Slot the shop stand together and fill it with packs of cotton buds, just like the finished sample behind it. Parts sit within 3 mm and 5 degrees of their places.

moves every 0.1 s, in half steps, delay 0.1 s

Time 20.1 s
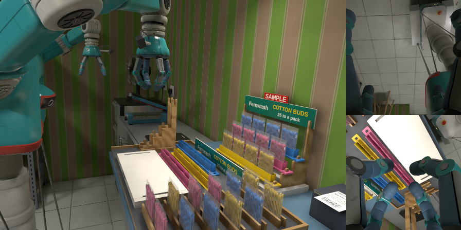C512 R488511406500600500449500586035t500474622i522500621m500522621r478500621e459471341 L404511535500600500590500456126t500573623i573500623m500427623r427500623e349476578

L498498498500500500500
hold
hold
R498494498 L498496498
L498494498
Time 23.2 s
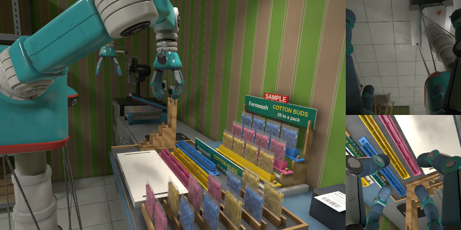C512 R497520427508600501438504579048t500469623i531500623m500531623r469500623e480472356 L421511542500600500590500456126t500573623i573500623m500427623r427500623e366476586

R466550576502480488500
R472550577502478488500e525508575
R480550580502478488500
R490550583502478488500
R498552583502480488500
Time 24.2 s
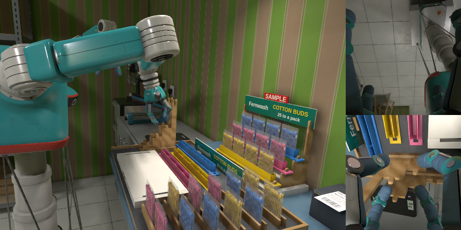C512 R491549472528596509416520550048t500469623i531500623m500531623r469500623e491484398 L421511542500600500590500456126t500573623i573500623m500427623r427500623e366476586

R502522541501490494500e494510538
R501510518501496496500
R499502504
hold
hold
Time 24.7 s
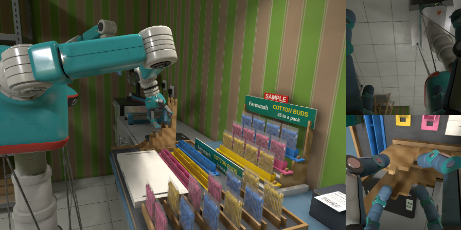C512 R492555482532594511413525543048t500469623i531500623m500531623r469500623e490487407 L421511542500600500590500456126t500573623i573500623m500427623r427500623e366476586

R498496500
hold
R498496500
R498496500
hold
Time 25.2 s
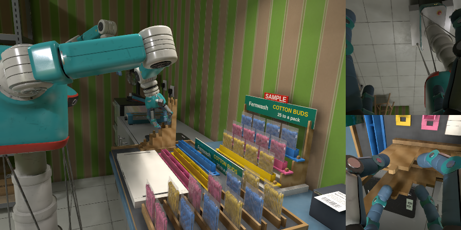C512 R492555482532594511413524543048t500469623i531500623m500531623r469500623e490487407 L421511542500600500590500456126t500573623i573500623m500427623r427500623e366476586

hold
R506508503502500498500t500505500i495500500m500495500r505500500
R512520504
R514528504t500505500i495500500m500495500r505500500
R512528504t500505500i495500500m500495500r505500500
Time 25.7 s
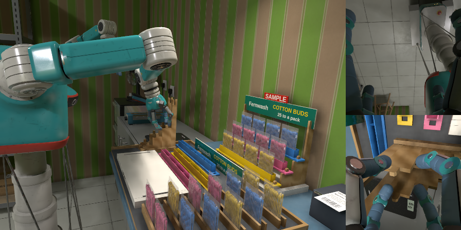C512 R494557483533594512413525543041t500473623i528500623m500528623r472500623e490488407 L421511542500600500590500456126t500573623i573500623m500427623r427500623e366476586

R508526503t500505500i495500500m500495500r505500500
R506522503t500505500i495500500m500495500r505500500
R504510501t500505500i495500500m500495500r505500500
Rt500505500i495500500m500495500r505500500
Rt500505500i494500500m500494500r506500500
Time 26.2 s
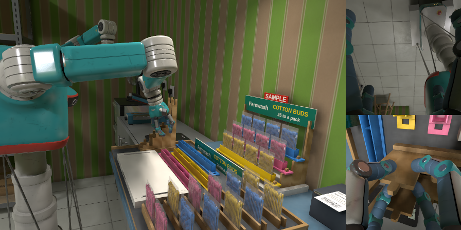C512 R496564484533594512413525543025t500481623i520500623m500520623r480500623e490493409 L421511542500600500590500456126t500573623i573500623m500427623r427500623e366476586

R498498500t500505500i494500500m500494500r506500500
Rt500505500i494500500m500494500r506500500
Rt500505500i494500500m500494500r506500500
Rt500505500i494500500m500494500r506500500
Rt500501500i494500500m500494500
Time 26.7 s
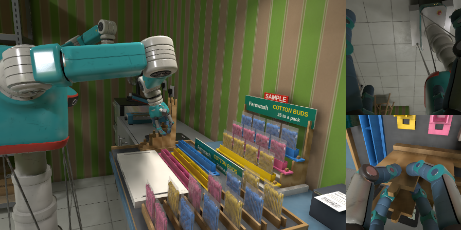C512 R496564484533594512413525543011t500488623i513500624m500513624r487500624e490493409 L421511542500600500590500456126t500573623i573500623m500427623r427500623e366476586

Rt500504498i494500497m500494497r507500497
Rt500510494i485500491m500485491r516500491
Rt500516490i478500484m500477484r523500484
Rt500517489i476500483m500476483r524500483
R498494500t500516490i477500484m500477484r523500484
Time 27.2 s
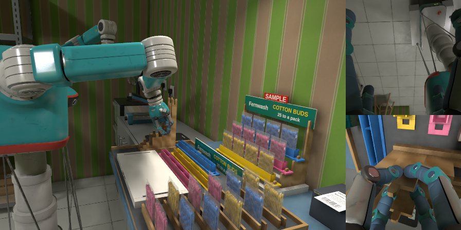C512 R496564484533594512413525543006t500490623i510500623m500510623r490500623e490493409 L421511542500600500590500456126t500573623i573500623m500427623r427500623e366476586

R498488500
R500472500
R501456494
R500446476
R501450452
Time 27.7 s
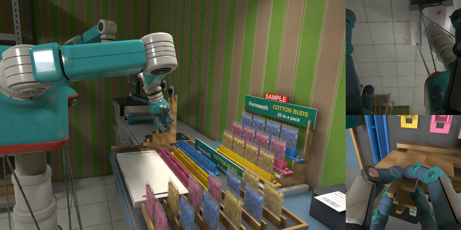C512 R497559483533594512413525543005t500491622i510500623m500510623r490500623e490490408 L421511542500600500590500456126t500573623i573500623m500427623r427500623e366476586

R506468422
R507488400e506482406
R508498392e499482397
R506498392
R506498394
